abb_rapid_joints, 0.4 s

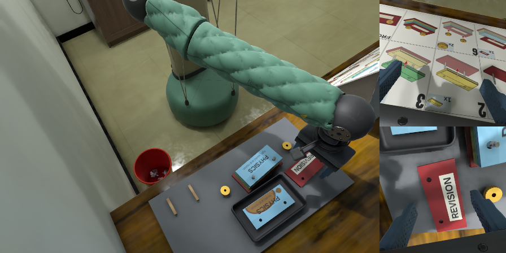R joints 47 18 -52 53 45 -80 -73, 932 -194 54, 0 0 -100, -99 -14 0, 75. L joints 47 35 -55 93 55 -97 45, 806 195 245, 0 0 -100, 0 100 0, 110. Torso joints 930. Base. Camera 1019 -543 654, -51 20 -84, 50 86 -10
T_ROB_R: MoveAbsJ [46.7,17.6,-51.6,53.4,44.7,-80.4,-72.8], vmax, fine, tool0;
T_ROB_R: g_MoveTo 75.1;
T_ROB_L: MoveAbsJ [46.8,34.7,-55.1,93.1,55.5,-97.1,45.2], vmax, fine, tool0;
T_ROB_L: g_MoveTo 110.0;
Set_torso [930.0];
Set_base [0.0,0.0,0.0];

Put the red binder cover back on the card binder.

T_ROB_R: MoveAbsJ [46.6,17.0,-51.7,52.3,44.5,-79.7,-73.0], vmax, fine, tool0;
Set_base [0.0,-0.1,0.0];
